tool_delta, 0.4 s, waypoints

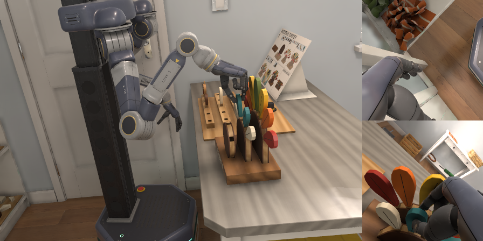R 148 351 952, 17 98 -8, 98 -17 5, 5, tips 16 31 124, 16 57 126, 7 45 63, -10 43 55, -22 42 50. L -154 748 1670, -42 91 6, -90 -42 12, 96, tips 15 12 123, 21 -106 124, 4 -106 125, -13 -107 122, -28 -104 102. Base. Camera 1310, -4 40 92, 99 11 0

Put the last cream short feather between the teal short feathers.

R520499470500500501515t500492500i499514500m500499505r500498506l500498504 L500500500 B500500500
